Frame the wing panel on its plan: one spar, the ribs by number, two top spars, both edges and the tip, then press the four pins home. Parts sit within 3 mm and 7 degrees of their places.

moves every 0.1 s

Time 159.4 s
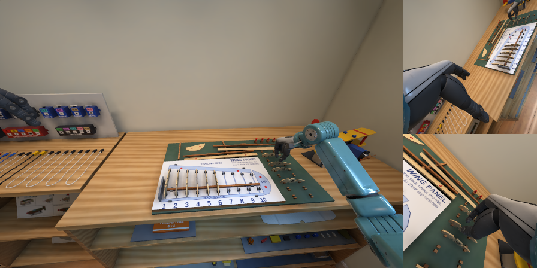C531 R591608370500600500495500600004t515533624i516561625m506543574e606592283 L407532298500600500464500407096t515512623i521394624m504394625e374538236 E481532

R509524503
R502523501
R500512500
hold
hold
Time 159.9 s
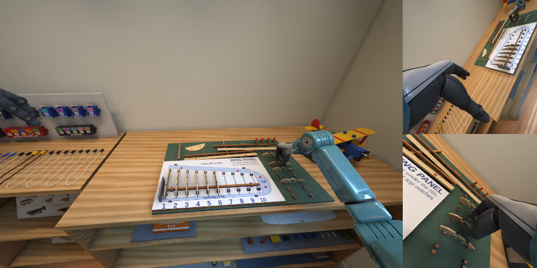C531 R594616371500600500500500600004t515533624i516561625m506543574e605594281 L407532298500600500464500407096t515512623i521394624m504394625e374538236 E481532

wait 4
R500500501t500504500i500496500
R500500501501501500500
Ri500496500
Rt500504500i500496500
Ri500496500
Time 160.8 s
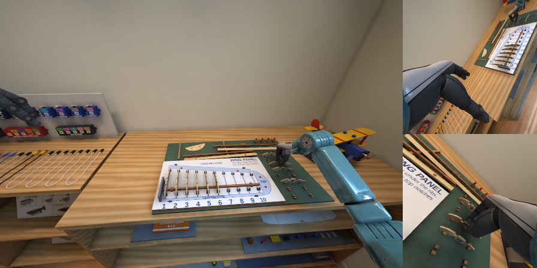C531 R594616371501600501500499600000t515537624i516556625m506543574e604594281 L407532298500600500464500407096t515512623i521394624m504394625e374538236 E481532

Rt500503500i501495500
Rt500504500i501495500
Rt500502499i500497499
R500498500t501506498i501494497m500500498
R500487500t501508497i501492496m500500497
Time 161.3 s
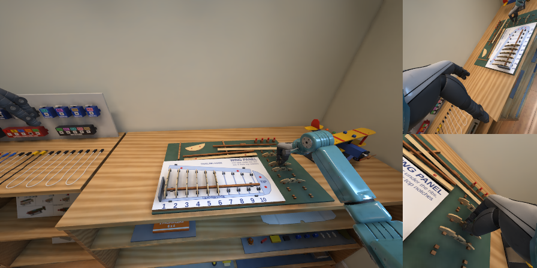C531 R594615371500600501500499600000t515539624i516553626m506543574e604594281 L407532298500600500464500407096t515512623i521394624m504394625e374538236 E481532

R498475500500499500500m500500497
R490476496500493500500t501509497i501492497m500500497
R479483491500486500500m500500497
R470489486501480500500m500500497
R464492484501476500500m500500497
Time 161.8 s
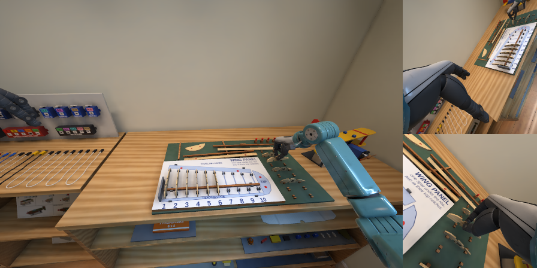C531 R586605368501600502482498598000t515540624i516553625m506543569e606591282 L407532298500600500464500407096t515512623i521394624m504394625e374538236 E481532

R462495483501474501500
R461496484501474501500m500500497
R461497484501475501500
R461497483501475501500
R461498483501474501500m500501498
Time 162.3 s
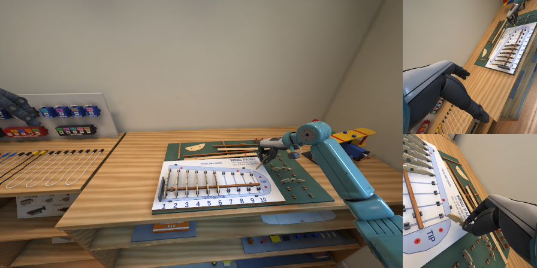C531 R565603359499600504439496579000t515540624i516553625m507543565e605592283 L407532298500600500464500407096t515512623i521394624m504394625e374538236 E481532

R461498484500474502500
R462499484500475502500
R462500483501475501500
R462500483501474501500e483504513
R461501484500474502500
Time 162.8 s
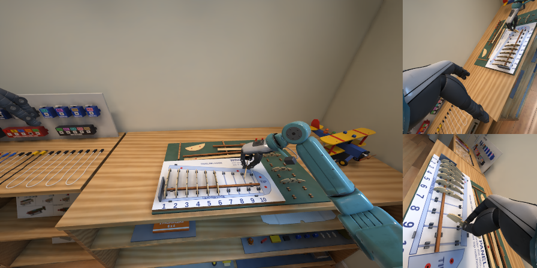C531 R544603350495600504409494542000t515540624i516553625m507544564e599593288 L407532298500600500464500407096t515512623i521394624m504394625e374538236 E481532

R462503485500475502500
R464504485500476502500
R469506486500480501500
R476509490500484501500
R487511495500491501500
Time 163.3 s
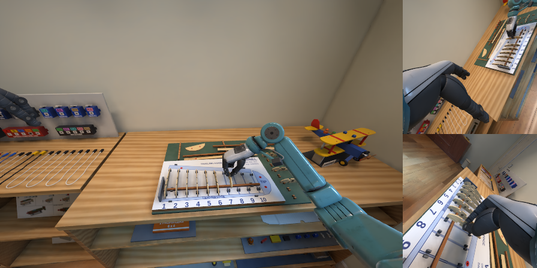C531 R526606342492600502400492503000t515540624i516553625m507544564e589595294 L407532298500600500464500407096t515512623i521394624m504394625e374538236 E481532

R495511498
R500507499
R501503500
hold
hold
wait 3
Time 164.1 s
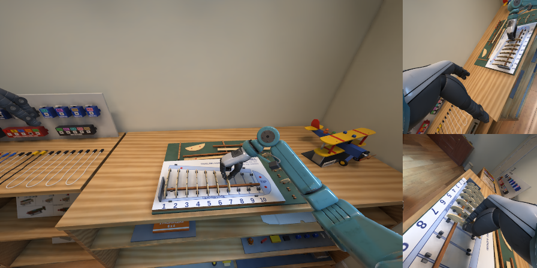C531 R525609342491600501400491501000t515540624i516553625m507544564e589596293 L407532298500600500464500407096t515512623i521394624m504394625e374538236 E481532

R499502500500501498500
R499505500499501496500
R499505500
R500504499
hold
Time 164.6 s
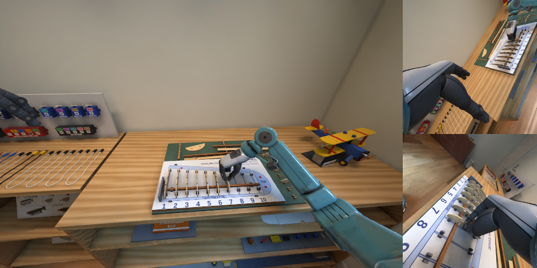C531 R525611342495600500400495502000t515540624i516553625m507544564e588596294 L407532298500600500464500407096t515512623i521394624m504394625e374538236 E481532

R500501499
R500501498
R500502498
R500502500
R500503501
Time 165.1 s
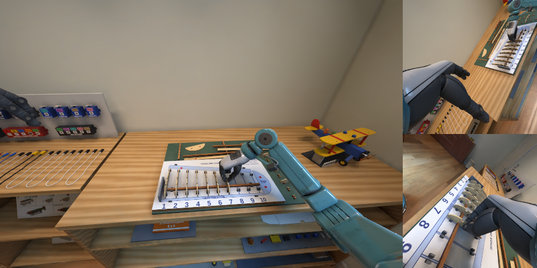C531 R525611341495600501400495502000t515540624i516553625m507544564e589597293 L407532298500600500464500407096t515512623i521394624m504394625e374538236 E481532

R500503501
R500502501
hold
hold
R500500500
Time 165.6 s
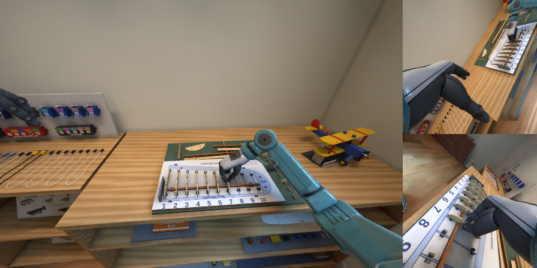C531 R525612342495600500400495502000t515540624i516553625m507544564e589597293 L407532298500600500464500407096t515512623i521394624m504394625e374538236 E481532

hold
Rt502506498i501494498m500500499
Rt500502499i500498499
Rt500499500i500501500m500500501
Rt500499500i500501500m500500501
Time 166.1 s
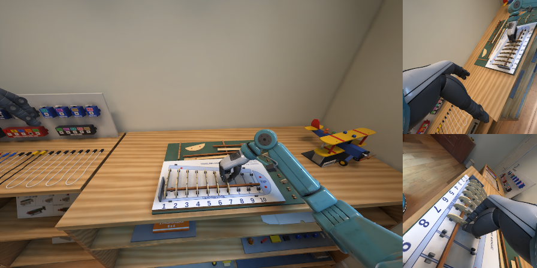C531 R525612342495600501400495502000t515539624i516555625m507545564e589597293 L407532298500600500464500407096t515512623i521394624m504394625e374538236 E481532

Rt500498500i500502500
Rt500498500i500502500
Rt500496500i499504500
Ri499504500m500500502
Rt500497500i499504500m500498504
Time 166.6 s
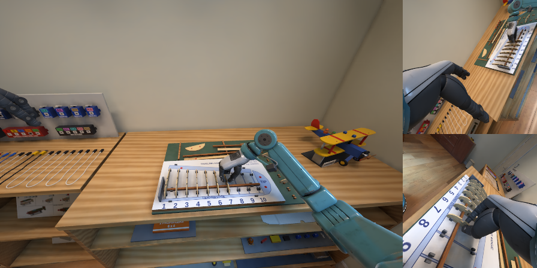C531 R525612342495600501400495502002t515535624i516558625m507545565e589597293 L407532298500600500464500407096t515512623i521394624m504394625e374538236 E481532

Rm500499503
Rt500498500m500498505
hold
Rm500499504
hold
Rm500500502
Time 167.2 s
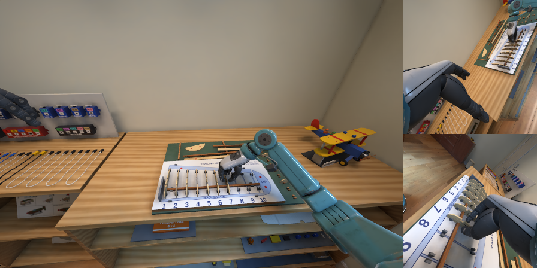C531 R525612342495600501400495502004t515533624i515561625m507542572e589597293 L407532298500600500464500407096t515512623i521394624m504394625e374538236 E481532

R500498500m500501502
R500487500
R502476500500502500500
R511477500500507500500
R521485501500514500500
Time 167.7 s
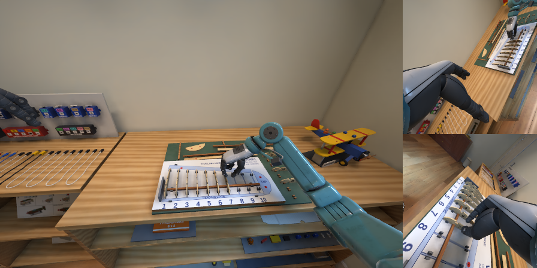C531 R528604342495600501401495509004t515533624i515561625m507543574e590594294 L407532298500600500464500407096t515512623i521394624m504394625e374538236 E481532

R531492502500520499500
R537496502500523499500e525501478
R540498502500525499500e524502475
R540499502499525499500e522501475
R540500502499525499500
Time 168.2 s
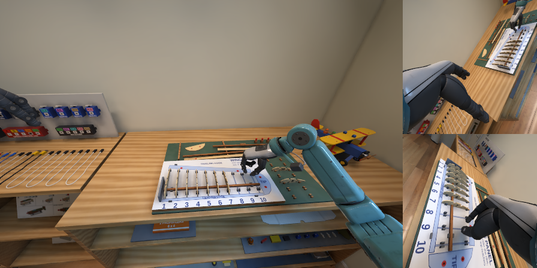C531 R548602343497600502414496551004t515533624i515561625m507543574e603594283 L407532298500600500464500407096t515512623i521394624m504394625e374538236 E481532

R540501502499525499500
R540502503499525499500
R539503503499525499500
R539503502500525499500
R539503502499525499500
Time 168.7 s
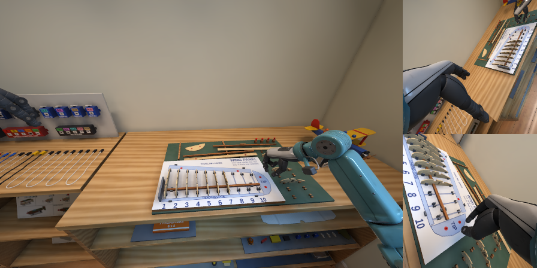C531 R570604344499600502446497584004t515533624i515561625m507543574e610595271 L407532298500600500464500407096t515512623i521394624m504394625e374538236 E481532

R539504502499525499500e501506485
R540505502499526499500e499507487
R539507502499525499500
R537508503499524499500
R532511502499520499500
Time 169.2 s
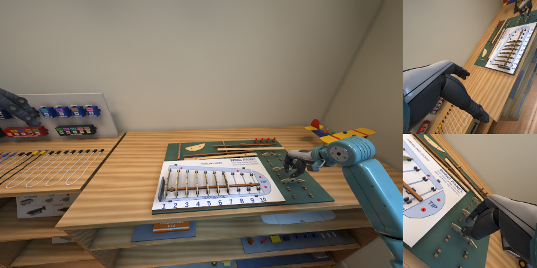C531 R590607345500600500489500599004t515533624i515561625m507543574e610598264 L407532298500600500464500407096t515512623i521394624m504394625e374538236 E481532

R524514501499515500500
R513521501500509500500
R504525501
R500518500
hold
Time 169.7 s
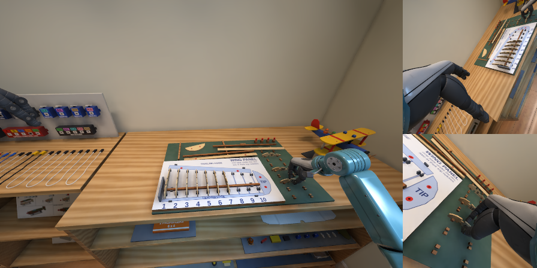C531 R595616346500600500500500600004t515533624i515561625m507543574e608602259 L407532298500600500464500407096t515512623i521394624m504394625e374538236 E481532

hold
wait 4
R501500501500500499500t500504500i500496500
hold
R501499501500499499500i500495500
Rt500503500i500495500
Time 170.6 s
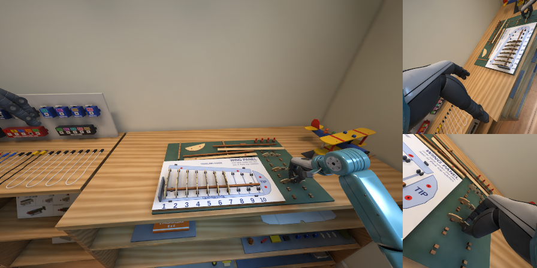C531 R596616346501600500499500600000t515536624i516556626m507543574e608601259 L407532298500600500464500407096t515512623i521394624m504394625e374538236 E481532

R500500500t500503500i500495500
Ri501495500
Rt500503500
Rt501502499i501496498
R500498500t501506498i501493497m500501498
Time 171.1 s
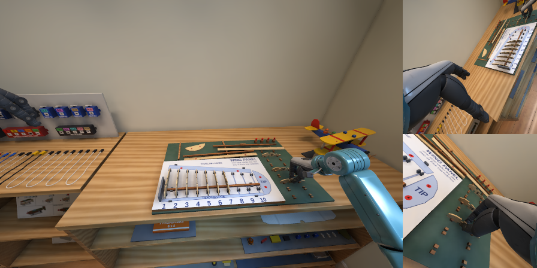C531 R596616346501600500499500600000t515538624i517553626m507543574e608601259 L407532298500600500464500407096t515512623i521394624m504394625e374538236 E481532

R500487500t501508497i501491496m500500497
R499475500501499500500m500500497
R491477499501493500500m500500497
R481485499500486500500m500500497
R473491499501480500500m500500497
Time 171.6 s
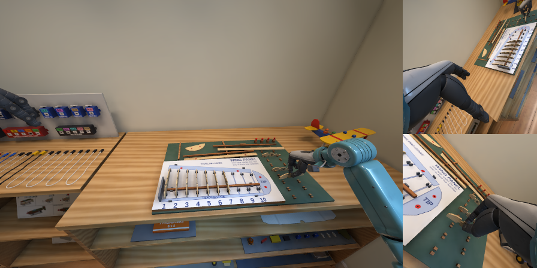C531 R590607346501600501485499599000t515539624i517552625m507543569e610598263 L407532298500600500464500407096t515512623i521394624m504394625e374538236 E481532

R468493498501477501500m500500497
R466495498501475501500
R466496498501474501500m500500497
R466497498501475501500
R466498498501475501500
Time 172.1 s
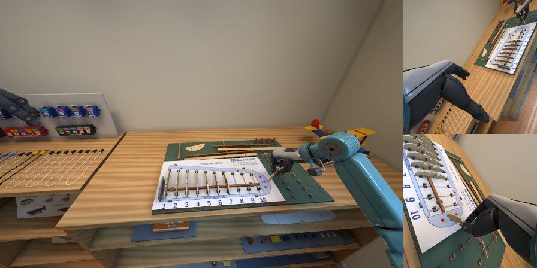C531 R572604345499600503443497582000t515539624i517552625m507543565e611595268 L407532298500600500464500407096t515512623i521394624m504394625e374538236 E481532

R466498498501475502500m500501498
R466499498501475502500e493498517
R466499498501475502500e491498520
R466499498501474502500e490497521
R466500499501474501500e488497523
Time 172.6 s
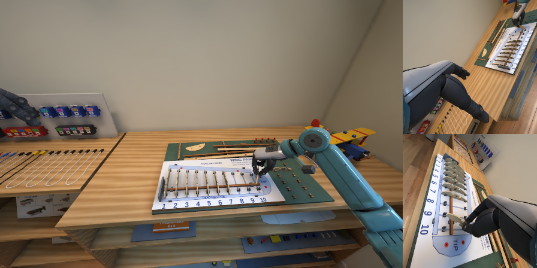C531 R553604344495600504411494546000t515539624i517552625m507544563e607593278 L407532298500600500464500407096t515512623i521394624m504394625e374538236 E481532

R466501499500475501500e484498524
R467502499500476502500
R468503498500476502500
R472505499500479502500
R478507499500484501500
